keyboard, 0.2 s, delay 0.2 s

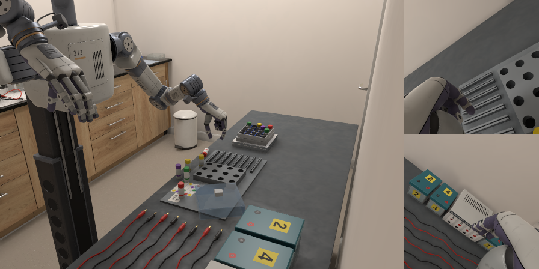R -276 210 652, 0 100 0, 89 0 -45, 96, tips 15 -12 123, 21 106 124, 4 106 125, -13 107 122, -28 104 102. L 49 508 1214, 0 100 -1, -96 1 29, 18, tips 15 -24 124, 15 -70 126, 6 -43 74, -10 -41 66, -22 -39 59. Base. Camera 632, -1 38 92, 100 1 0

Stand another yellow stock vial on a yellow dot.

L> a16 f14 s15 x1
